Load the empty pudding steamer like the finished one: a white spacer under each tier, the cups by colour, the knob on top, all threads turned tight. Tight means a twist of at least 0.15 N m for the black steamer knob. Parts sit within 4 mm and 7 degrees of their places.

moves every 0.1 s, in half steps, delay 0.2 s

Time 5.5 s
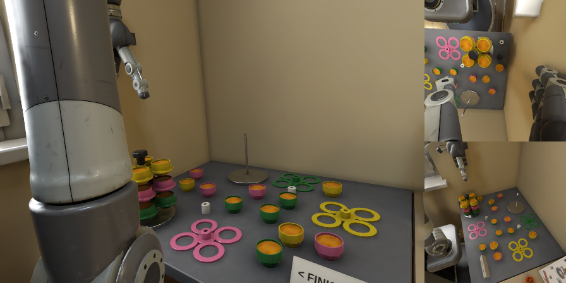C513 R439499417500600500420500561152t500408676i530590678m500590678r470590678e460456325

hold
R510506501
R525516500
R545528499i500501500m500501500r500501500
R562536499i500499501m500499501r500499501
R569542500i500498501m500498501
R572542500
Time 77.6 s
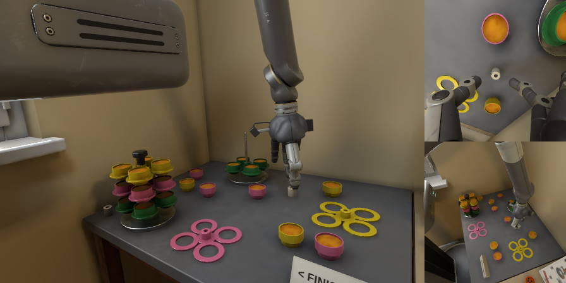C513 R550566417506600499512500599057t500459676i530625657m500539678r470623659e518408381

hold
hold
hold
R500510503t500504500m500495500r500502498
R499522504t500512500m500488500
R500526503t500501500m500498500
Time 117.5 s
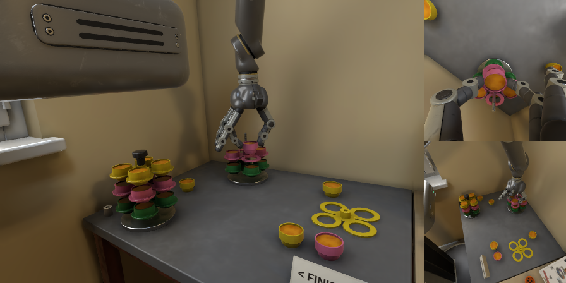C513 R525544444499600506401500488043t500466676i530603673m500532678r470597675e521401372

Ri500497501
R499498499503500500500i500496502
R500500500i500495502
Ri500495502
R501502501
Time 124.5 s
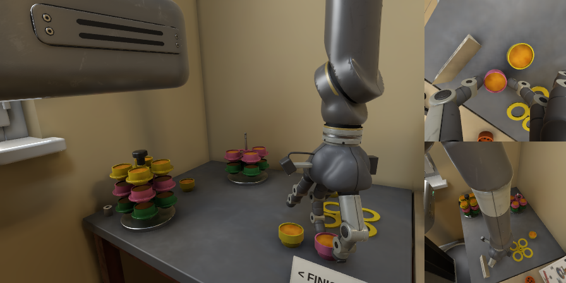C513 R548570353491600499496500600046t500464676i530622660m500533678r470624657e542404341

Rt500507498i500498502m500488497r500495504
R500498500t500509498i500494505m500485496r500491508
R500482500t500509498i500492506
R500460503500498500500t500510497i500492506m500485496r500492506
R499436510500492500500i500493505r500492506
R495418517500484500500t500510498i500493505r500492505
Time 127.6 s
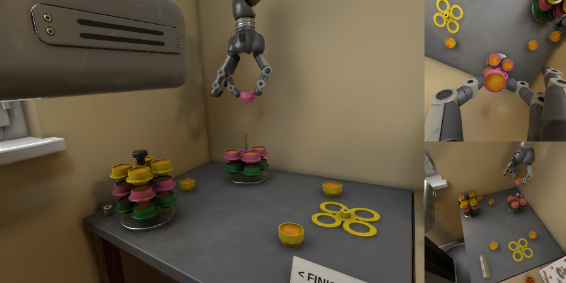C513 R525505452498600491403500525042t500466676i530601674m500531678r470603673e511391372

R491588541503474500500
R495598526501474499500
R497602517503476500500
R499598510503478500500
R500588503503482500500
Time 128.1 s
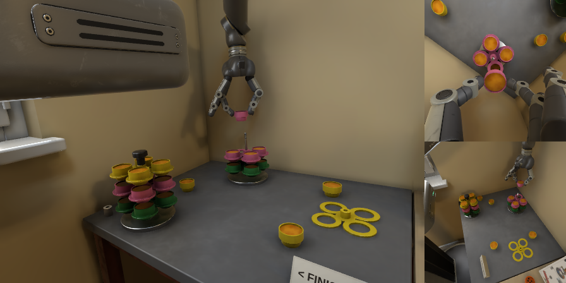C513 R522524467500600490400500501042t500466676i530601674m500531678r470603673e511410387

R500570500501488499500
R501548499501494499500
R500524500
hold
hold
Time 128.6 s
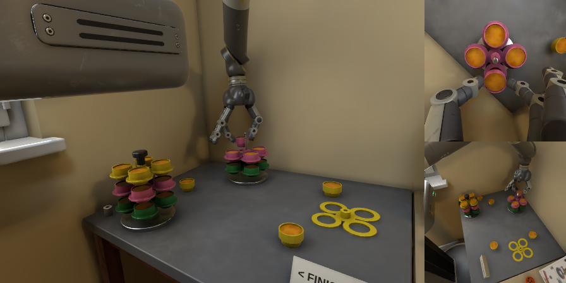C513 R521545469501600491401500486042t500466676i530601674m500531678r470603673e513423392

hold
R501500499
hold
hold
hold
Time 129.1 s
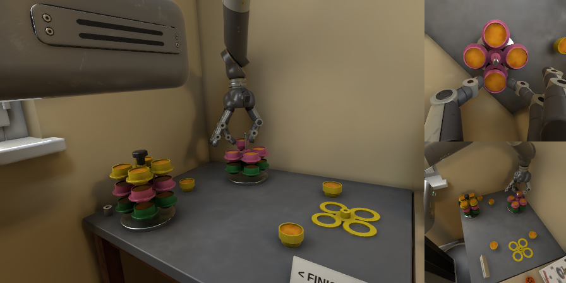C513 R522546469502600491401500486042t500466676i530601674m500531678r470603673e513423392

R500504500
R499510499
R499514499
R499516499
R500516500
R500516500
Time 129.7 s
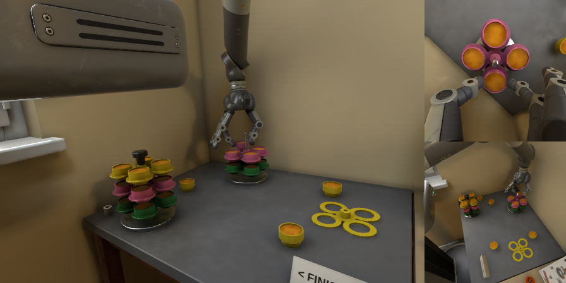C513 R521549469502600491401500486042t500466676i530601674m500531678r470603673e513424393

R500512500
R500508500
R500506500
R500504500
R500502500
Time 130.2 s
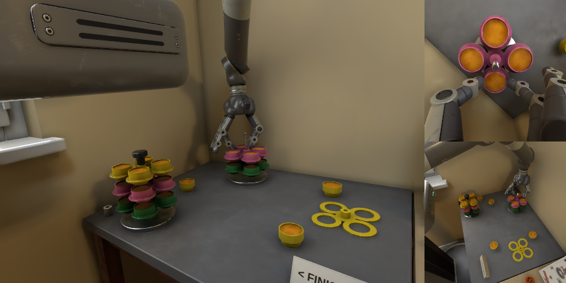C513 R521553469502600491401500486042t500466676i530601674m500531678r470603673e513427394

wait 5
R499500501
hold
hold
hold
Rm500487497
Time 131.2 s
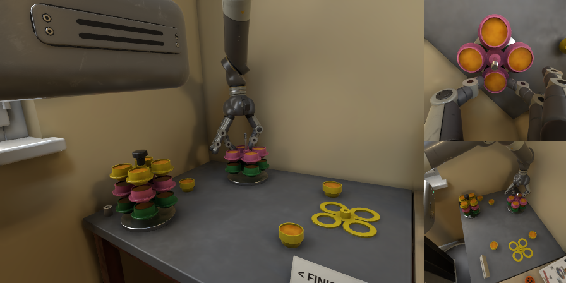C513 R521553469502600491401500486042t500466676i530601674m500531678r470603673e513428394

Rt500505499m500493499r500502499
Rt500499500m500500501r500501500
Rt500498500m500501500
Rt500497500m500502499
Rt500496500m500504499r500499501
Rt500495500i500508495m500506500r500507496
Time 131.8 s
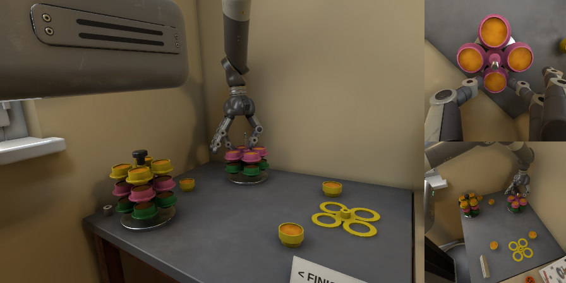C513 R521553469502600491401500486046t500464676i530601674m500533678r470603673e513428394

Ri500514491r500513491
Ri500514491r500514490
Ri500514490m500501500r500513490
Ri500511491
R497488497i500508493r500506494
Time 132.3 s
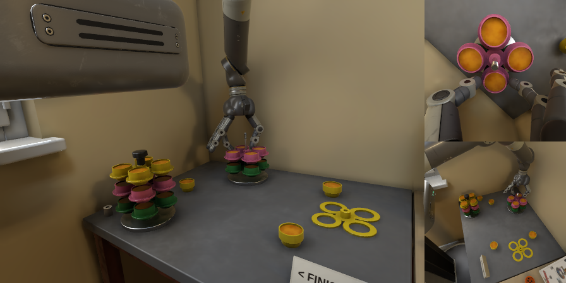C513 R521553469502600491401500486056t500459676i530614666m500539678r470616665e513428394

R496470493r500504496
R487448485500494500500i500505496r500504496
R474430475501482501500e505434469
R461420462501474501500r500505496
R454418453501470501500r500505496
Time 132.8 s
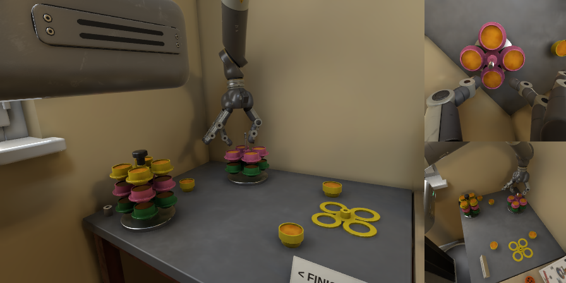C513 R519545467502600492402500482056t500459676i530622659m500539678r470620661e513421392

R447426446501468501500
R440436439501466501500r500501499
R434448433500464503500r500501499
R428460430500464503500
R427474426500464503500
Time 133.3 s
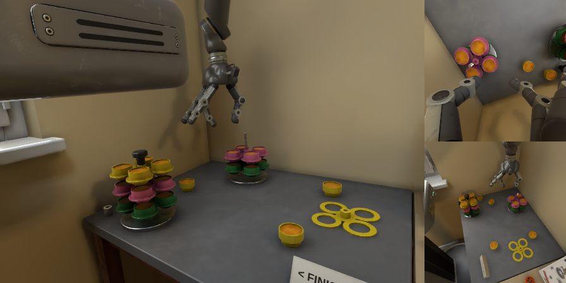C513 R504525452503600496411501454056t500459676i530625657m500539678r470623658e511398378

R425484425500462503500
R425492425500462503500
R424498423500462503500
R424502423500462503500
R423504425500464503500e483478478
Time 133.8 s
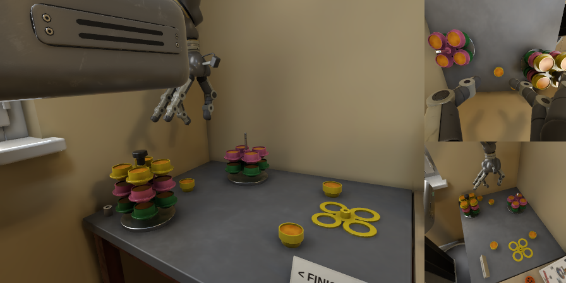C513 R484519432503600499434501425056t500459676i530625657m500539678r470623658e505382366

R424508426500466503500
R425512425500466503500
R427516426499468504500
R431520430499472504500
R444526443500480503500
